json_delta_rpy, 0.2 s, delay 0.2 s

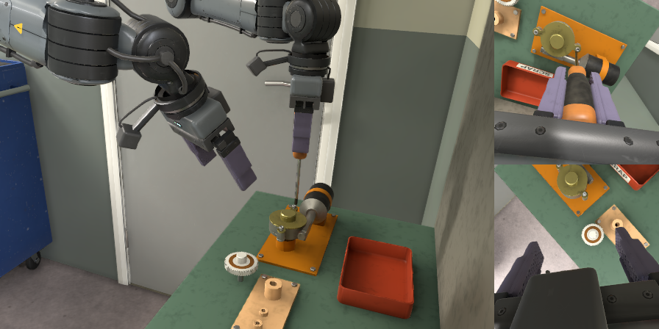R 272 -93 202, 27 44 -85, 85 -52 0, 94. L 347 71 201, 1 0 -100, -22 98 0, 28. Base. Camera 505 -635 461, -32 86 -40, 93 36 5

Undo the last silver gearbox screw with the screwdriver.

{"left": {"grip": 0.00}}
